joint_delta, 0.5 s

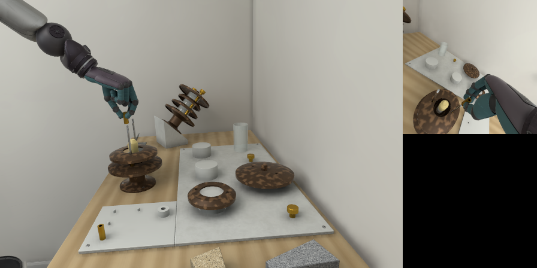R joints -68 18 -28 115 -24 9 48, 436 328 1054, 6 12 -99, 93 35 9, 4, tips 15 37 124, 24 56 126, 6 55 125, -10 43 56, -22 42 51. Torso joints 726. Base. Camera 853 -296 1197, -29 91 -28, 95 29 -5

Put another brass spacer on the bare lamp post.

R466522461510487469526496t500510497i499494498m500496498r500500500l500500500
